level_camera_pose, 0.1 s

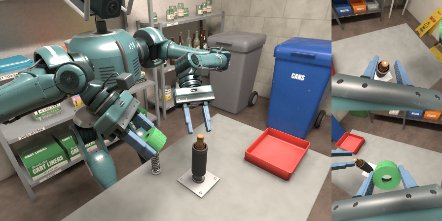R -41 292 371, 69 71 -13, -17 -1 -99, 57. L 79 340 487, 11 64 -76, -99 1 -13, 40. Base. Camera 537, -2 50 87, 100 4 0
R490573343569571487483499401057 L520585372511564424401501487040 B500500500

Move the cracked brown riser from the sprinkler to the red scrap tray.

R490573343569571487483499401047 L520589370511563423401501487040
